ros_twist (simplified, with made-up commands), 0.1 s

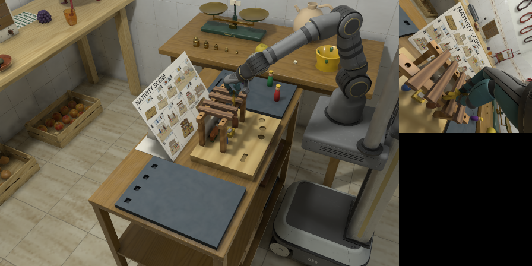R 461 208 254, 0 -25 -97, 99 -11 3, 5, tips 12 27 104, 17 43 106, 4 46 105. Base. Camera 38 1237 1052, 37 -65 -67, -89 -46 -5

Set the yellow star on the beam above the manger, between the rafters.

twist: {linear: {x: -0.005, y: 0.000, z: -0.022}, angular: {x: -0.02, y: -0.04, z: 0.00}}
gripper: {position: 0.000}
thumb: {thumb_x: 0.000, thumb_y: 0.000, thumb_z: 0.000}
index: {index_x: 0.000, index_y: 0.000, index_z: 0.000}
middle: {middle_x: 0.000, middle_y: 0.000, middle_z: 0.000}
cmd_vel: {linear: {x: 0.000, y: 0.000}, angular: {z: 0.00}}
